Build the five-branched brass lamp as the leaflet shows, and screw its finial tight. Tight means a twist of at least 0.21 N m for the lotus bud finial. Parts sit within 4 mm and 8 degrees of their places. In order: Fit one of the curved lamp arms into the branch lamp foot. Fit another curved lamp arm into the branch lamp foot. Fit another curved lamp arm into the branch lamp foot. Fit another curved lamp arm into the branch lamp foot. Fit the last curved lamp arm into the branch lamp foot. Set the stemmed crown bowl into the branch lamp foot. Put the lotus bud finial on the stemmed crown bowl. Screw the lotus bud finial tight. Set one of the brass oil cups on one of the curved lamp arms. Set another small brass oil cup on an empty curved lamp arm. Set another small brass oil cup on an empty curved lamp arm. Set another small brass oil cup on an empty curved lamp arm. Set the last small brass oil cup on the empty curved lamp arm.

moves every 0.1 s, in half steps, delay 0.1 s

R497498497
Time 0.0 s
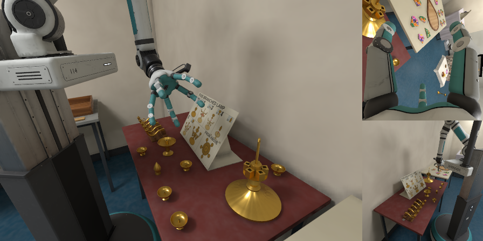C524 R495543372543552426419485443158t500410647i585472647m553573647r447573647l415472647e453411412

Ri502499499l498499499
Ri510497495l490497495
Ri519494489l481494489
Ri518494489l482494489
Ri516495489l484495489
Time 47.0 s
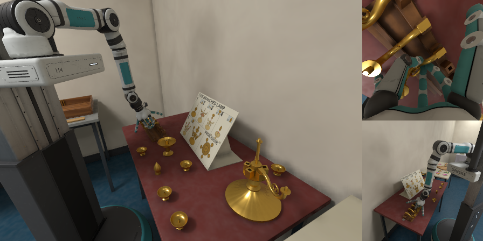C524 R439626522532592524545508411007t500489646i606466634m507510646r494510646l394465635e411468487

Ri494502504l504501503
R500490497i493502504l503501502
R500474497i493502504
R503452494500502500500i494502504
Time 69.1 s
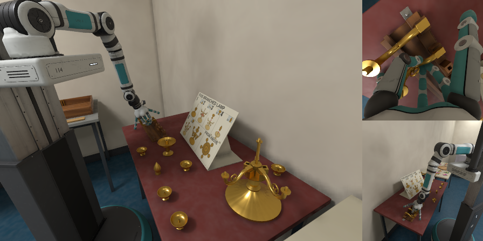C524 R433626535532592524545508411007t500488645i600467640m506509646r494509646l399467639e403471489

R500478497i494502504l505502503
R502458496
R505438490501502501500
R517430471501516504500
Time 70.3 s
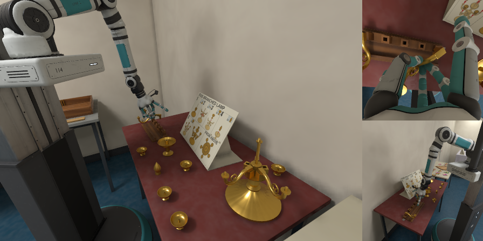C524 R448603508533594509467520408006t500488645i594470644m506509646r494509646l411471645e416445479

R530482432513574505500
R529482433513574502500
R527484435513574502500
R526484433513574502500
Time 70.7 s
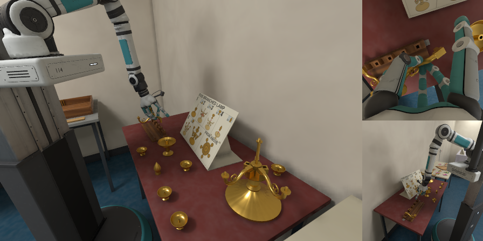C524 R455599493531595500422526443006t500488645i594470644m506509646r494509646l411471645e422440473

R527484435511574501500
R526486436513572499500
R524484440511572498500
R524484440511574498500
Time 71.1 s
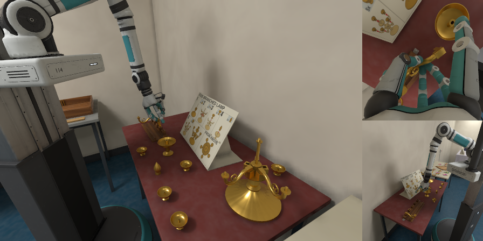C524 R461596479528596493404528496006t500488645i594470644m506509646r494509646l411471645e429437466

R523486442513574496500
R524486443513574494500
R523486444512574495500m488479483
R521488446512572495500
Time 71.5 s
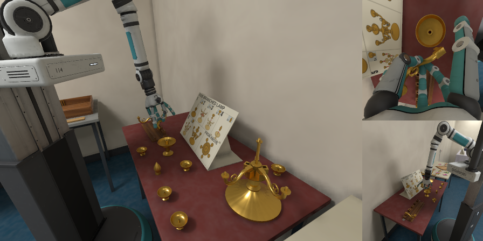C524 R467593466525596487419528551006t500488645i594470644m506509646r494509646l411471645e434434458

R522488447512572492500
R524486449512574492500
R524486449512574492500
R524488452512572492500
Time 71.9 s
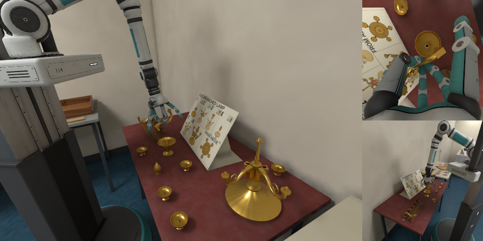C524 R472591455521596483461524589006t500488645i594470644m506509646r494509646l411471645e439432450

R524488452510572491500
R525488453512572489500
R526488455512572489500
R526488455511574488500r511480485
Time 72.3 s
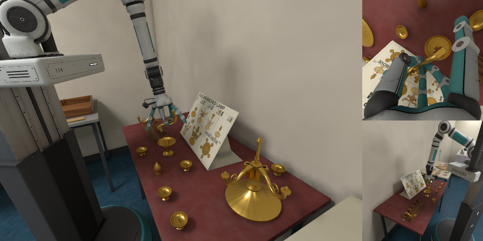C524 R478589444517597481516516597006t500488645i594470644m506509646r494509646l411471645e443430442

R526488457511574488500
R526490457511572488500
R528490456511572488500
R529490458511572488500
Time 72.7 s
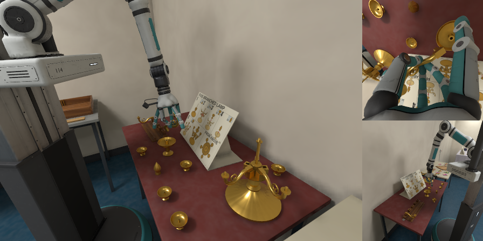C524 R484587435515597480567505574006t500488645i594470644m506509646r494509646l411471645e447429435

R530490459512572486500
R532490461512572486500
R533490459512572486500
R535490461512572486500
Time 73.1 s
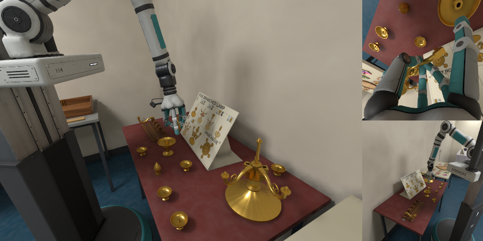C524 R491586426513597481596492527006t500488645i594470644m506509646r494508646l411471645e449429427

R535492461512572486500
R535492461512572486500
R537492461512572486500
R540492461513572485500
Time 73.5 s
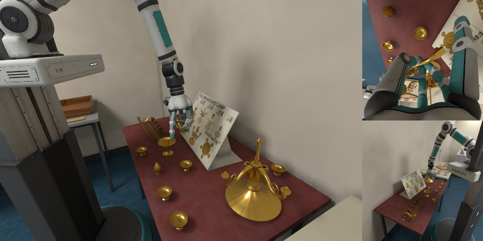C524 R499584418513598483594482471006t500488645i594470644m506508646r494508646l411471645e451429420

R540492461513572485500
R542492460513572485500
R543492461513572485500
R534494469512554489500
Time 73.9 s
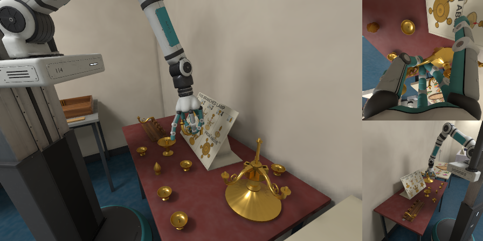C524 R508584409515598485562479424006t500488645i594470644m506508646r494508646l411471645e453431413

R513496485506524495500m489479483
hold
R497496500499500499500
hold
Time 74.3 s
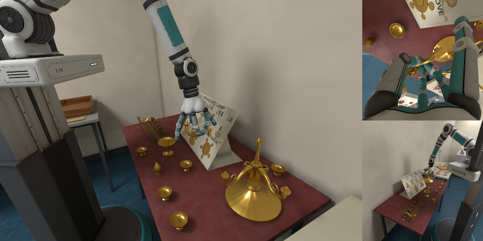C524 R513583405516598486540481410006t500487646i594470644m506508646r494508646l411471645e454432410

hold
hold
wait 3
R494496500
hold
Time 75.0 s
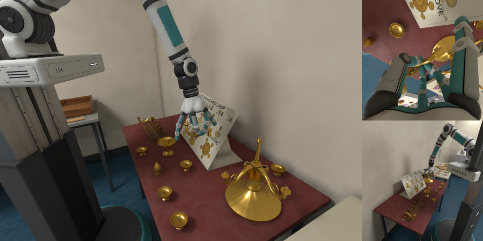C524 R513583405516598486540480411006t500487646i594470644m506508646r494508646l411471645e454432410

hold
R499498499501500501500
R502498496503506500500
R518496481507532493500
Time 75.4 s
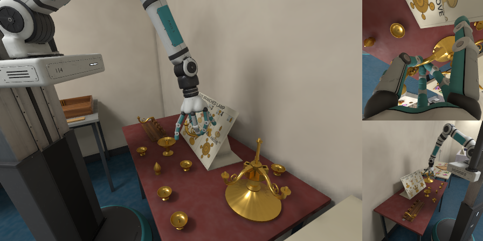C524 R513583405516598486540481410006t500487646i594470644m506508646r494508646l411471645e454432410

R537496466513558488500
R547496460516570485500
R552496459516572485500
R552498456516572485500
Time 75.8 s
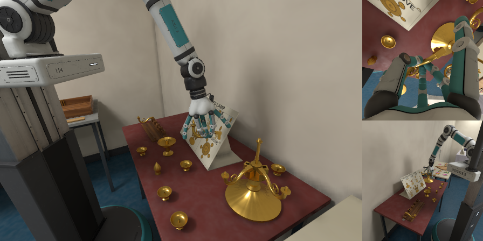C524 R522583398519597488497489401006t500487646i594470644m506508646r494508646l411471645e456434406

R555498453518570484500
R560502451518562484500t499524483m490478483r510480485
R562508446515554484500
R552518453509540486500
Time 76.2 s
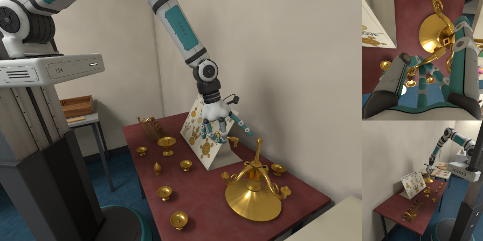C524 R535584388524596490448504415006t500487646i594470644m506508646r494508646l411471645e459440400

R537526464505524490500
R520532477503512494500
R508530488
R502518496
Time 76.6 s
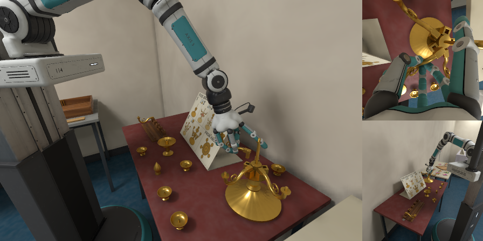C524 R542591381528595489435511425006t500487646i594470644m506508646r494508646l411471645e462449395

hold
R497498500
hold
hold
R496504498500500497500
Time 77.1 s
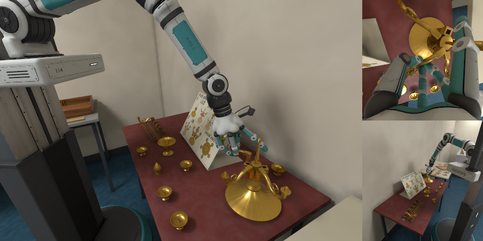C524 R542592381528595489435511425006t500487646i594470644m506508646r494508646l411471645e463452395

R494510497
R494510497500500497500
R496508498
R497506500
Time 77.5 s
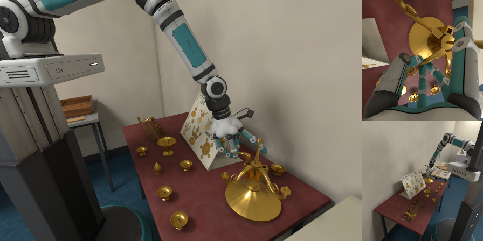C524 R542595381530595489435512425006t500487646i594470644m506508646r494508646l411471645e463453395

R499504499
R500500497
R499498496
R499498496
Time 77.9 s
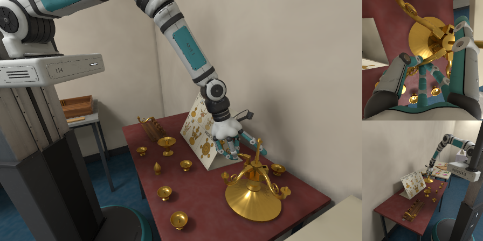C524 R542596381530595489435512425006t500487646i594470644m506508646r494508646l411471645e463454395

R500498497
R499502499
R497504500
hold
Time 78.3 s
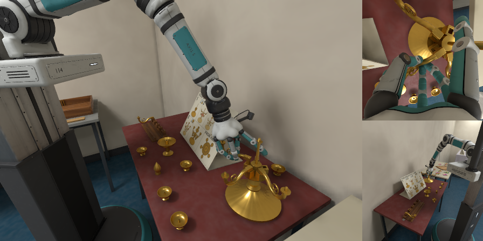C524 R542597380530595489435512425006t500487646i594470644m506508646r494508646l411471645e463455394

hold
hold
R499502499
R499508499
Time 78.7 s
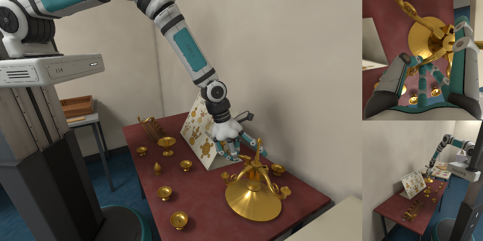C524 R543597380530595489435512425006t500487646i594470644m506508646r494508646l411471645e463455394

R499508499
R497506500
R497506500
R499506499
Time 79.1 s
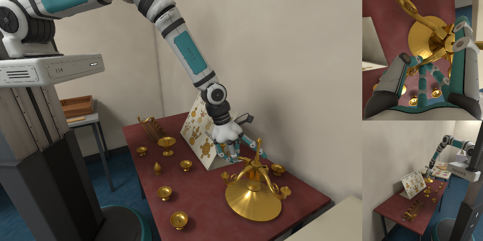C524 R543600381530595489435512425006t500487646i594470644m506508646r494508646l411471645e464457394

R497502497499500499500
R496500498
hold
hold
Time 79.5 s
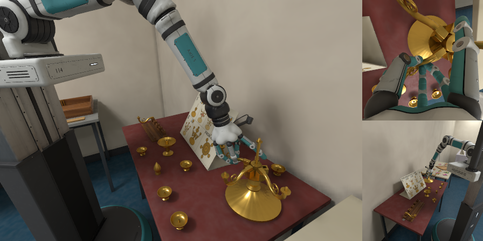C524 R542601381531594488435512425006t500487646i594470644m506508646r494508646l411471645e464458394

hold
Rt500513492m495488492r505489493
Rt500499500m500499500r500499500
Rm500501500r500501500
Rm500501500r500501500
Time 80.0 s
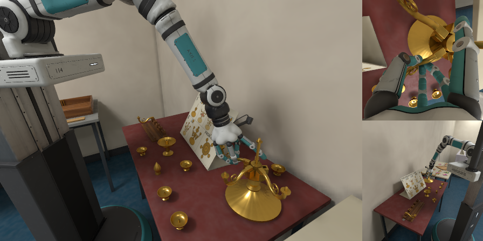C524 R542601381531594488435512425009t500485646i594470644m507509647r493509646l411471645e464458395

R499498499t500501499m501501499r500501499
Rt500500499r499501499
Rt500496499i501500499m503504499r497504499l498499499
Rt500492500i510497493m506508500r495507500l489496494
Ri511496492r496506501l487496492
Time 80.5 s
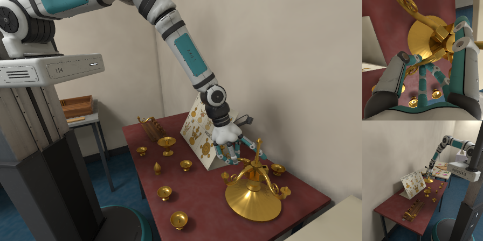C524 R543601381531594488435512425013t500484646i594470644m508511646r492511645l411471645e464458395

Rt500497501i513496491m503504501l484495490
R497498500t500501501i511496492l486496490
Ri508497493l490497492
hold
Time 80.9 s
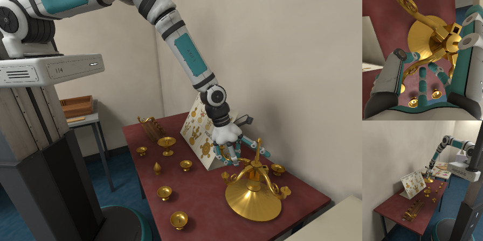C524 R542601381531594488435512425027t500478646i608465633m513517646r488517646l393465634e464458395

Ri503499497l497499497
hold
R494490500
R490474501
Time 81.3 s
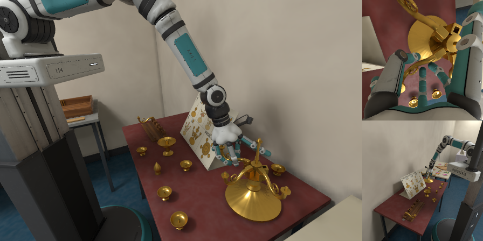C524 R542601381531594488435512425026t500479647i610464632m513517647r488517646l388464629e464458395

R483452508499496499500i503499497
R469432517499494499500i503499497
R456414535494478503500
R444404554487454506500
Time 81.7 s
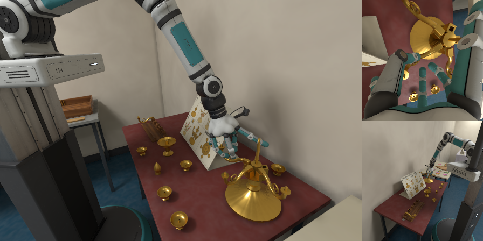C524 R539591383532594489437512423026t500479647i611464631m513517647r488517646l388464629e461448396

R437408565480430507500
R437420568474412507500
R440432568471404507500
R440440568470402508500
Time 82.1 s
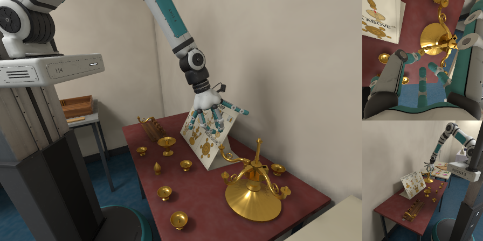C524 R527572396533594491481497402026t500479647i611463631m513517647r488517646l388464629e451427403

R439446566470400508500
R439450569469400507500
R437456571470400506500
R437460573470400506500
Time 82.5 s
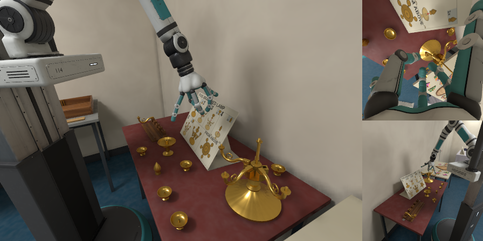C524 R515560411534594494553475419026t500479647i611463631m513517647r488517646l388464629e440414410

R435466575469402504500
R437470576469402501500
R435474578469402501500
R434478576469402501500
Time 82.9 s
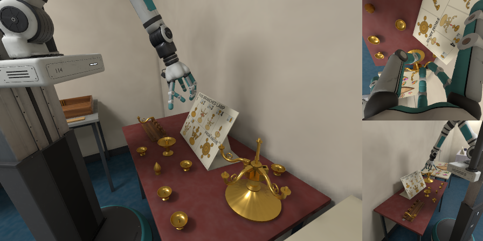C524 R502552428535594497592465484026t500479647i611463631m513517647r488517646l388464629e429405417

R434484576469402501500
R434490579469402501500
R434494579470402500500
R435498580470402497500
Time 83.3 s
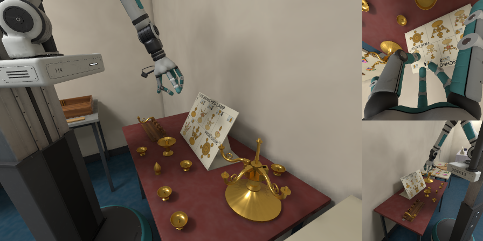C524 R488548446535594500575472559026t500479647i611463631m513517647r488517646l388464629e420401424

R434504579469402496500
R435508578469402496500
R437512579469404496500
R437518579469404496500
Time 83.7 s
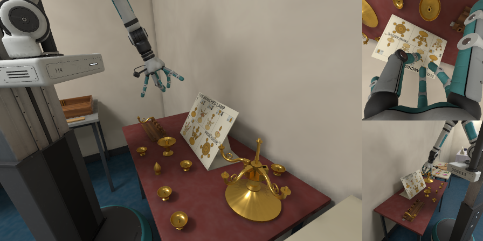C524 R474548464536593504512491599026t500479647i611463631m513517647r488517646l388464629e413400432

R438524578469402493500
R440526576469402493500
R441530575471402491500
R441534575471402491500
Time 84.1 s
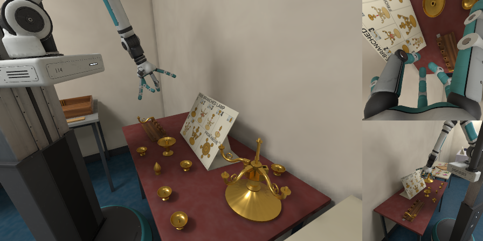C524 R461553482536593508442516580026t500479647i611463631m513517647r488517646l388464629e410403443

R443538574469404490500
R444542572471404489500
R447546572471402489500
R448550571471402486500
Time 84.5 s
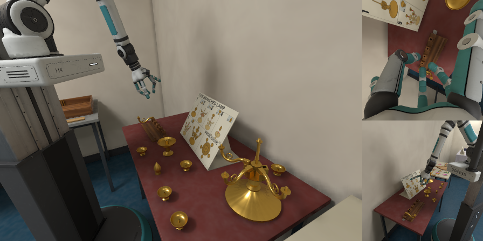C524 R449562500535593512407534514026t500479647i611463631m513517647r488517646l388464629e407411456

R450552567471402486500
R451556566471402486500
R454560566472404484500
R456562564473404482500
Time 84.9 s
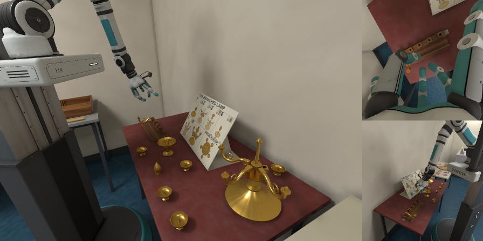C524 R438574515534593516429537440026t500479647i611463631m513517647r488517646l388464629e403422470

R457566563473402482500
R459570562473402482500
R462576562475408482500
R463584563480420483500
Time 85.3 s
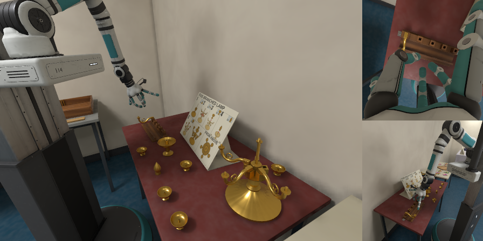C524 R429590530533592521495524403026t500479647i611463631m513517647r488517646l388464629e398437481

R470584557485440487500
R481576544490462492500
R493564534496480496500
R505552523
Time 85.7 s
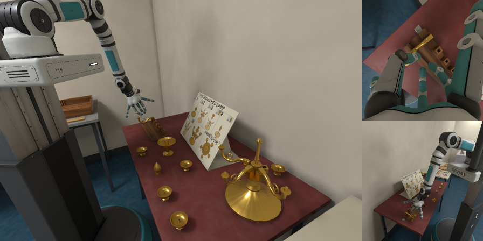C524 R422608543532592523542509409026t500479647i611463631m513517647r488517646l388464629e395456489

R506536513500498500500
R504516504
hold
R502498496503500500500
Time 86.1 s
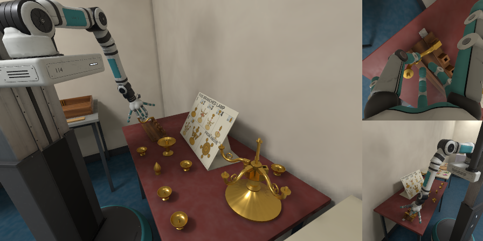C524 R422617546532592523545507411026t500479647i611463631m513517647r488517646l388464629e395465491

R502498496
hold
hold
hold
hold
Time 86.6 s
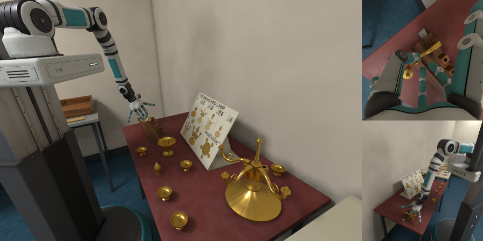C524 R423617546532592524545508411026t500479647i611463631m513517647r488517646l388464629e395465491

R502498496
hold
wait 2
R504510499
R508520500
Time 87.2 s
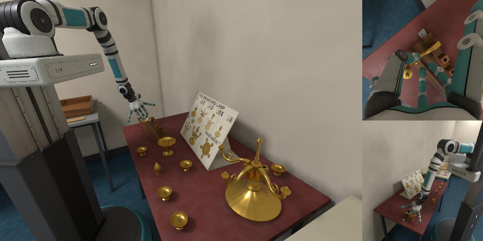C524 R423617546532592524545508411026t500479647i611463631m513517647r488517646l388464629e395465491

R511528503
R512532508
R510530505
R507520502
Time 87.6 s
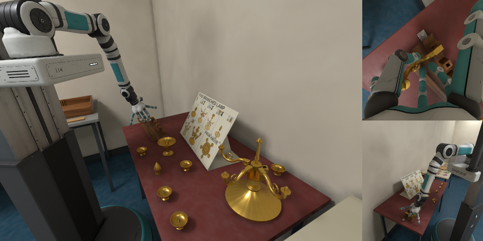C524 R426624548532592524545508411026t500479647i611463631m513517647r488517646l388464629e397472491

R504510502
hold
hold
hold
Rt500504500i502500499m498497500r502498500
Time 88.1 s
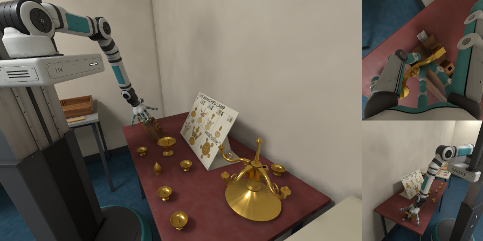C524 R426626549532592524545508411026t500479647i611463631m513517647r488517646l388464629e397476491

Rt500506500m497496500r503496500
Rm497496500
Rt500506500m497496500r503496500
Rt500506500m497496500r503496500
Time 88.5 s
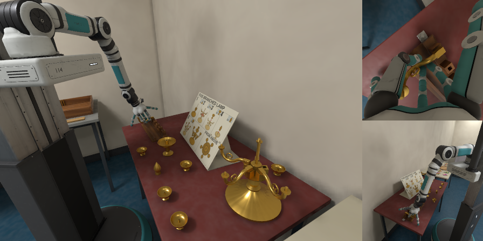C524 R426626549532592524545508411017t500485647i612464629m510514647r490514647l388464629e397476491

Rt500504500m497496500r503496500
Rt500500499m497495500r500499500
Rt500508496i499500501m497495497r503495497l500500501
Rt500518489i495501504m492488491r508488491l503501503
